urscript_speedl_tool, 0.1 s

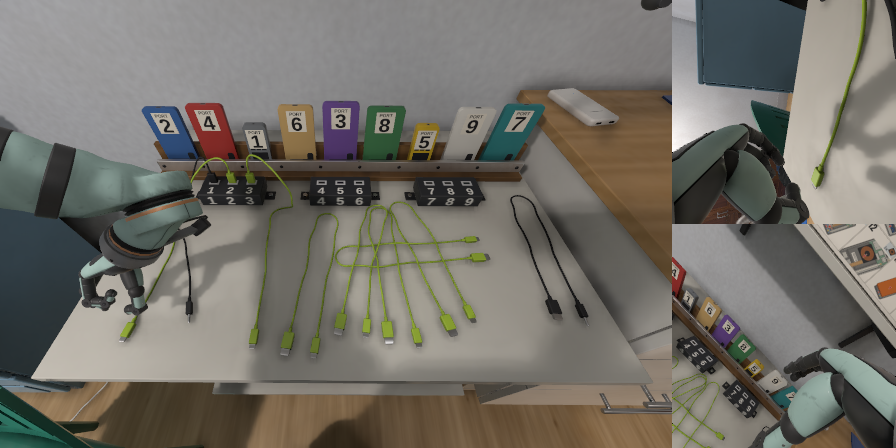R 189 37 257, 0 100 0, 0 0 100, 81, tips 13 -10 103, 18 89 104, 3 90 105. L -315 389 152, -8 83 -56, 99 0 -14, 14, tips 15 -21 90, 14 -58 91, 6 -36 62. Base. Head 0 33. Camera 433, 0 77 63, 100 0 0

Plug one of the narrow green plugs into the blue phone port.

speedl(in_tool([0.000, 0.000, 0.000, 0.00, 0.00, 0.00]), a=5) # right
rq_move(0) # right
set_thumb([0.000, 0.000, 0.000]) # right
set_index([0.000, 0.000, 0.000]) # right
set_middle([0.000, 0.000, 0.000]) # right
speedl(in_tool([-0.007, -0.002, 0.023, 0.00, 0.00, 0.00]), a=5) # left
rq_move(210) # left
set_thumb([0.000, 0.000, 0.000]) # left
set_index([0.000, 0.000, 0.000]) # left
set_middle([0.000, 0.000, 0.000]) # left
set_base([0.000, 0.000, 0.00])
set_head([0.00, 0.00])
